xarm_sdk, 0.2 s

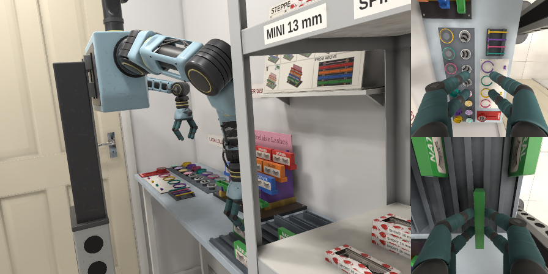R 296 -325 56, 0 0 -100, -100 0 0, 12, tips 19 -14 131, 19 14 131, -19 14 131, -19 -14 131. L 369 294 244, 1 0 -100, -100 -1 -1, 32, tips 19 24 131, 19 -24 132, -19 -25 132, -19 24 131. Base. Camera -145 -1118 451, 39 91 -14, 91 -41 -9
right.set_servo_cartesian([296.5, -324.8, 56.0, 179.8, 0.1, -90.2])
right.set_gripper_position(88)
right.move_thumb(18.6, -13.9, 131.3)
right.move_index(18.6, 14.0, 131.1)
right.move_middle(-18.6, 14.0, 131.0)
right.move_ring(-18.6, -14.0, 131.0)
left.set_servo_cartesian([368.5, 293.7, 244.3, -179.6, 0.0, -89.7])
left.set_gripper_position(242)
left.move_thumb(18.5, 24.2, 130.8)
left.move_index(18.6, -23.8, 131.5)
left.move_middle(-18.6, -24.5, 131.6)
left.move_ring(-18.6, 24.0, 131.3)
base.move(0.0, 0.0, 0.0)

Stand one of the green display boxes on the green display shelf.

right.set_servo_cartesian([297.5, -323.8, 95.6, 179.9, 0.1, -90.2])
right.set_gripper_position(0)
right.move_thumb(18.6, -3.5, 126.6)
right.move_index(18.6, -1.2, 123.7)
right.move_middle(-18.6, -2.9, 123.8)
right.move_ring(-18.6, 2.1, 123.6)
left.set_servo_cartesian([368.3, 293.7, 244.5, -179.6, 0.0, -89.7])
left.set_gripper_position(240)
left.move_thumb(18.5, 24.3, 130.7)
left.move_index(18.6, -23.7, 131.6)
left.move_middle(-18.6, -24.4, 131.6)
left.move_ring(-18.6, 23.9, 131.3)
base.move(0.1, 0.0, 0.0)
